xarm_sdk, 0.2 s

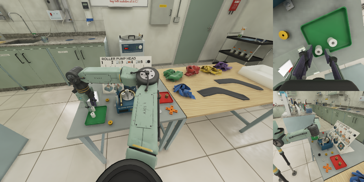R 692 214 827, 0 0 -100, -91 41 0, 38. Base. Camera 240 -15 1311, 75 -13 -65, -18 -98 0
arm.set_servo_cartesian([692.5, 214.1, 827.5, 179.8, -0.2, -114.4])
arm.set_gripper_position(267)
base.move(0.0, 0.0, 0.0)

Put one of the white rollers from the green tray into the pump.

arm.set_servo_cartesian([691.5, 214.3, 821.5, 179.8, -0.2, -114.4])
base.move(-0.1, -0.1, 0.0)
